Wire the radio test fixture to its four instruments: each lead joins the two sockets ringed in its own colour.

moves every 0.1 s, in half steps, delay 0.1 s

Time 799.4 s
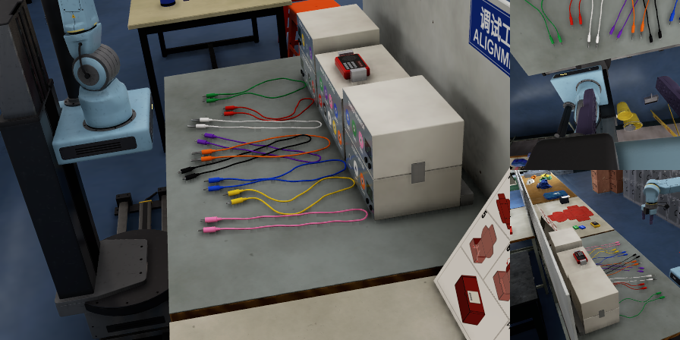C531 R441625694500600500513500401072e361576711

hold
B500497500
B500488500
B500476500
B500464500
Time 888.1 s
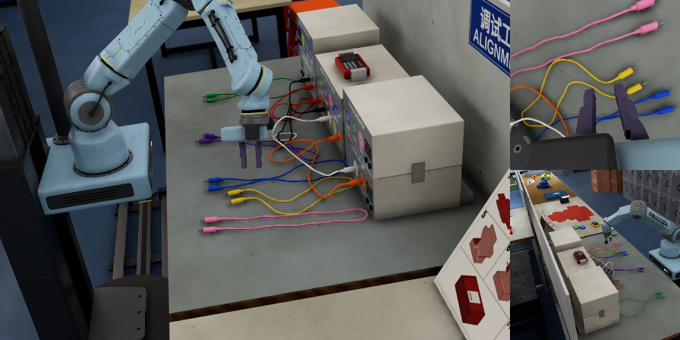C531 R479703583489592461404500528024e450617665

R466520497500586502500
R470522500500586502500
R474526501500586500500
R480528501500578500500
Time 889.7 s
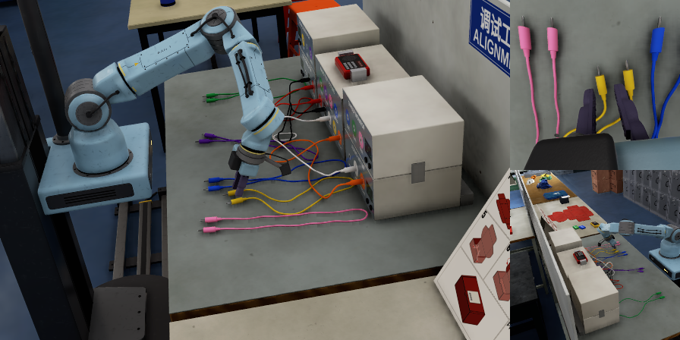C531 R467722582460591490475500597024e466644660

R498530502
R499520504
R500510502
hold
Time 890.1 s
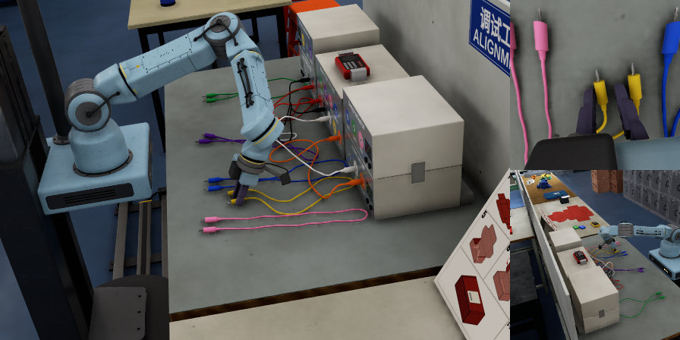C531 R467726582460591489475500597024e467647660

R502508502500500500476
hold
hold
hold
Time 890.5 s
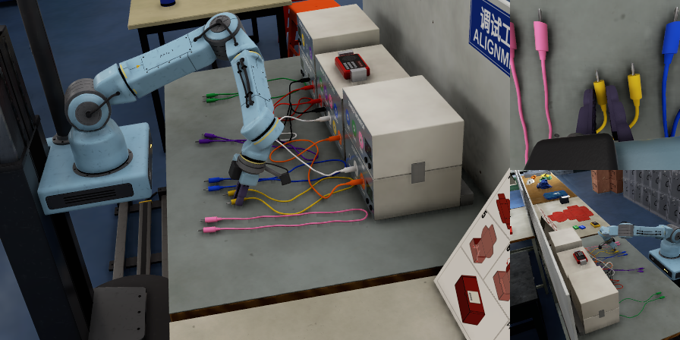C531 R467726582460591489475501597012e467647660

hold
hold
hold
hold
R502488502502498498500
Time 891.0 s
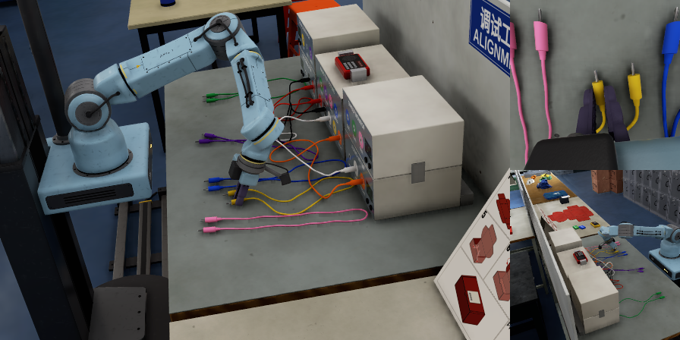C531 R467726582460591489475501597012e467647660

R501468504502492498500
R503448508500472500500
R506442515500448500500
R510446528500428500500e458438559
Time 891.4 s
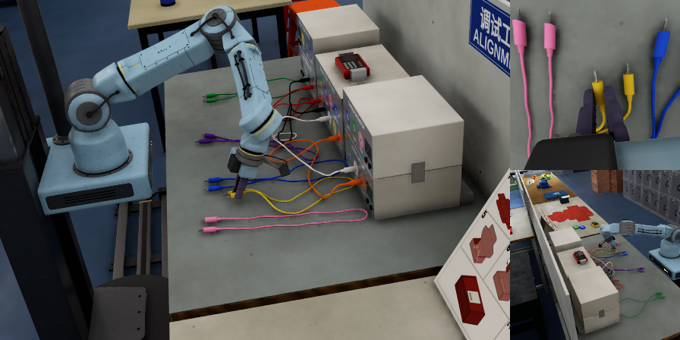C531 R468718584463591484460500592012e462637665

R511456538498420500500
R516466549498416500500
R517474553500416500500
R521480555500414500500
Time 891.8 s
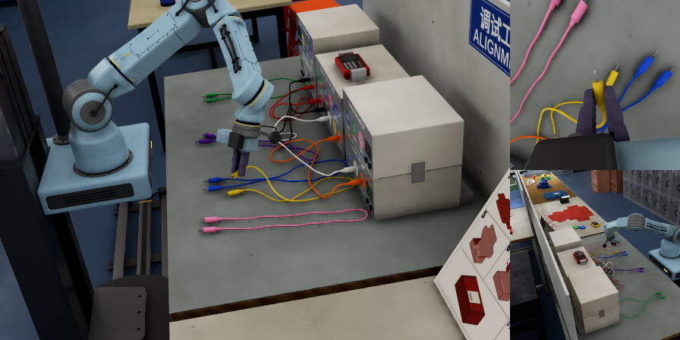C531 R471709593479591465415500552012e450622677

R524486560500416498500
R526490560500416498500
R528494562500414500500
R530496561500414500500
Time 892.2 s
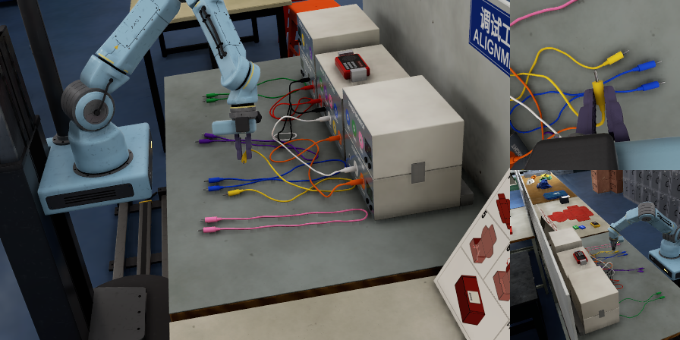C531 R476706606504591460401500489012e435606677

R532498561500416498500
R532500561502416498500
R534502561500418500500
R539504558500420500500
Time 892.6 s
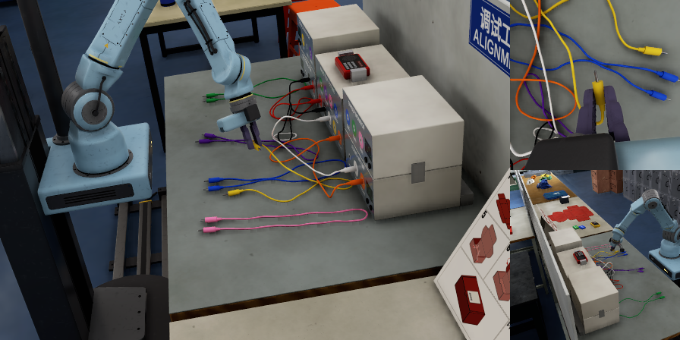C531 R483707619527592471427500432012e427595662

R540508560502422500500
R547510559502424498500
R554514562500426498500
R566520563500434500500e539526447
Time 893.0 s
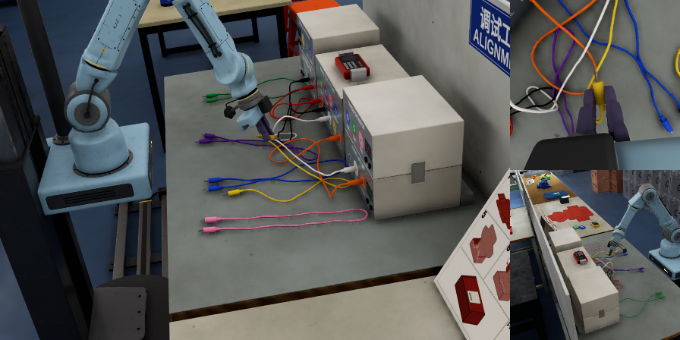C531 R493709633539592490477500403012e429594645

R585526562502446500500e555542469
R594528553502462500500e562552490
R592526537502482500500e559552512
R580520523e550546521
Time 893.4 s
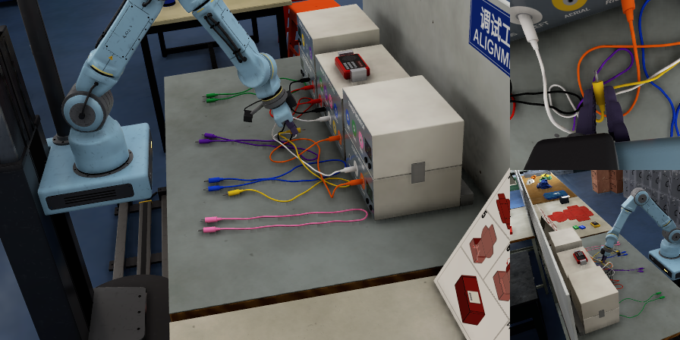C531 R511714645540592505513500401012e441603643

R561514512
R534506503
R514502500
hold
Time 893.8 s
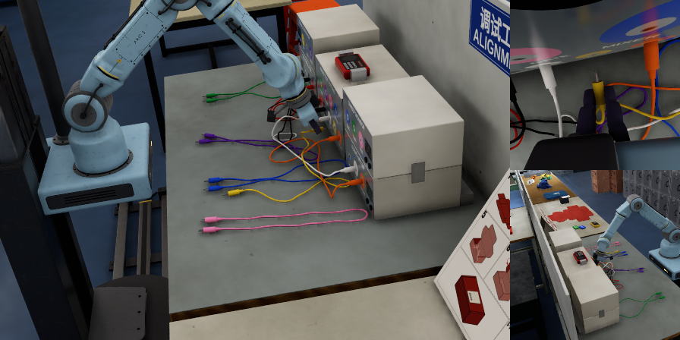C531 R522716648540592506514500401012e446609646

hold
R510500501
R520500503500502502500
R522500503
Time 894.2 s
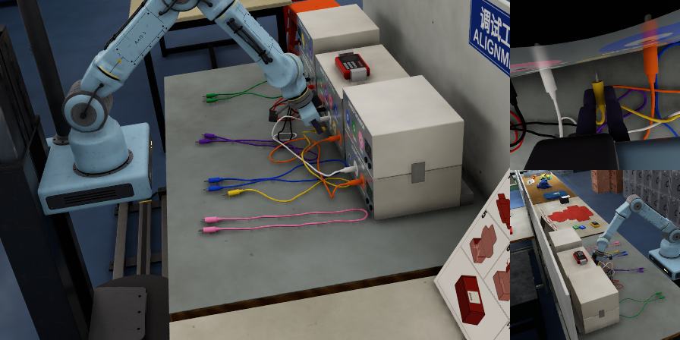C531 R524716648539592505513500401012e447610647

R520500503
R522500501
R524500503
R528500504
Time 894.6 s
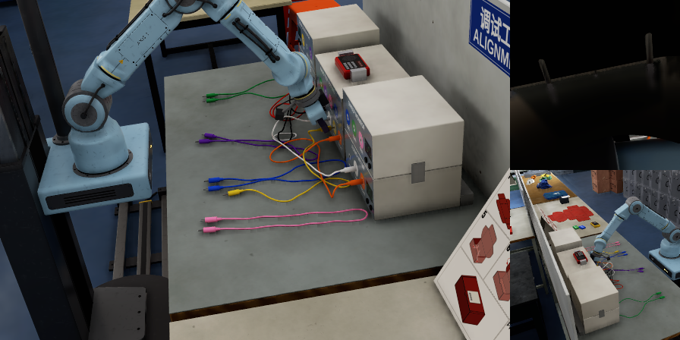C531 R528716648538592505513500401012e449612648

R530500504
hold
hold
R508500501
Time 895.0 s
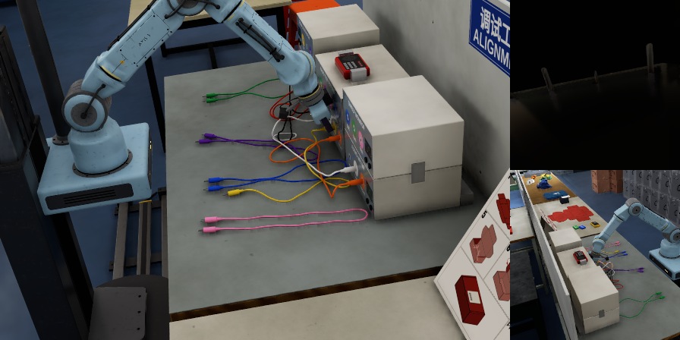C531 R529716648537593505513500401012e450613648

R498500500
R496500499
hold
hold
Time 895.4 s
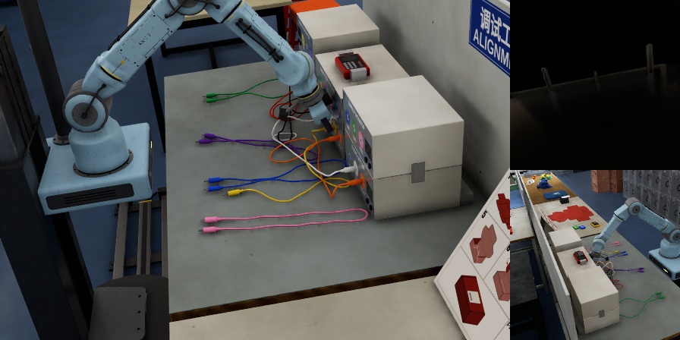C531 R529716648539592505513500401012e449612648

R496500499500500500512
hold
hold
hold
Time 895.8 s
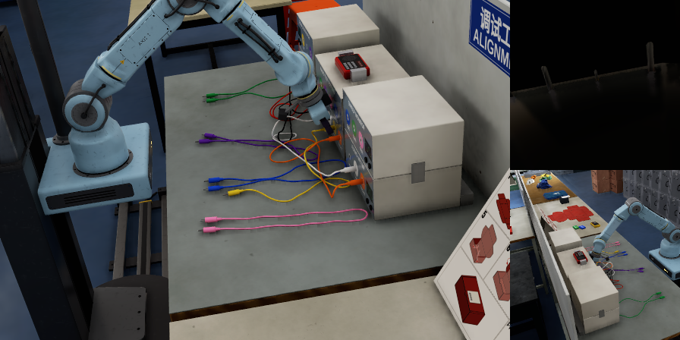C531 R529716648539592505513500401024e449612648

hold
hold
R488486498
R473472494
R452460485
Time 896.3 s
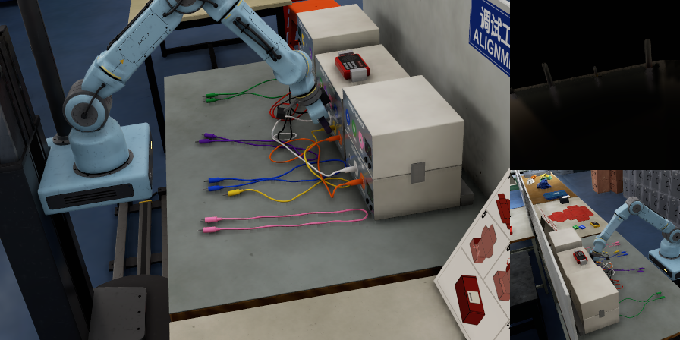C531 R526713648539592505513500401024e447609648

R430458477
R413460460500504500500
R400464446500514500500
R404472437500538500500
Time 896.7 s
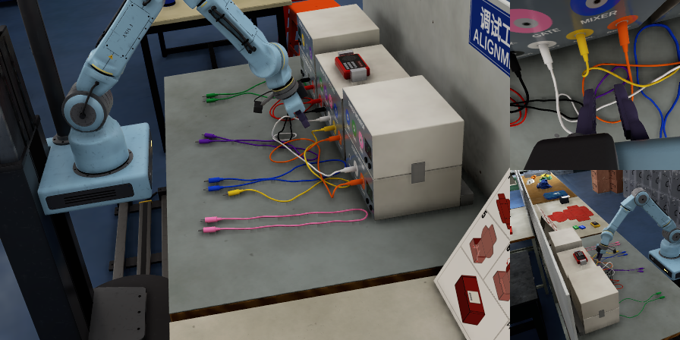C531 R508704639540592503508500400024e433596642

R414482434500560500500
R431490440500572500500
R447496446500576500500e484496571
R456500452500578502500e498508574
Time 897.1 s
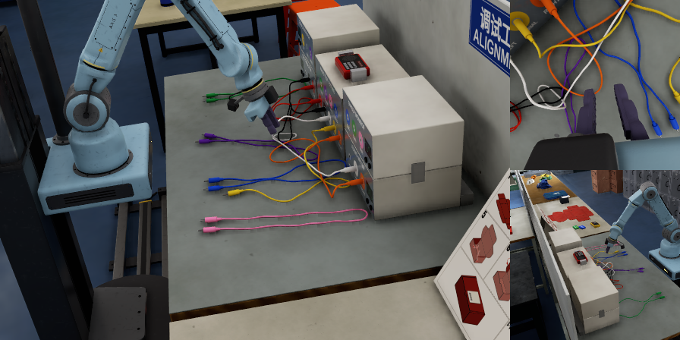C531 R492701626537592484459501409024e424591652

R462500455500578502500e509520582
R465500457498582502500e518530589
R465502457498586502500e528544591
R466506455498590502500
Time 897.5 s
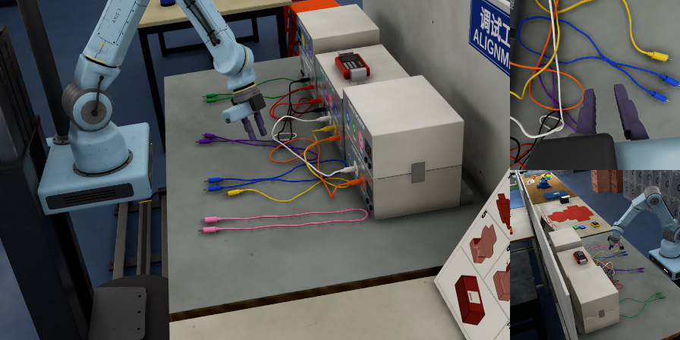C531 R483701616520592466414500449024e427596670

R468506455498590502500
R470506456498590502500
R469508458500590502500
R471512460500588500500
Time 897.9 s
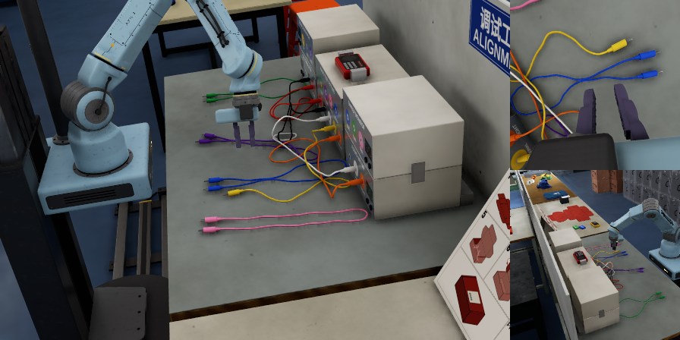C531 R476702607493592460401499516024e438611681

R471516458498588500500
R473520460500588502500
R477522463502588502500
R478524467500584502500
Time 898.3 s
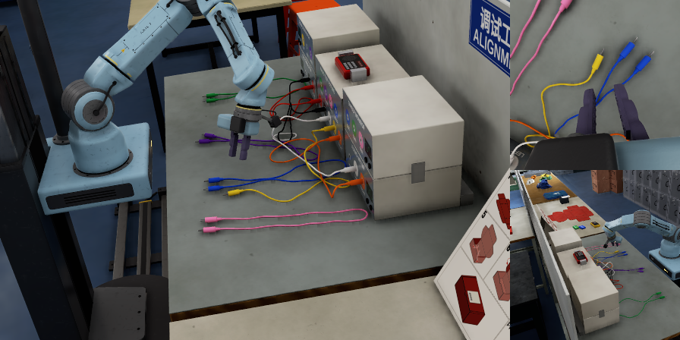C531 R470706598470591473433500574024e451625678

R481530473500576500500
R485534480500560500500
R486534486500536500500
R491530493500516500500
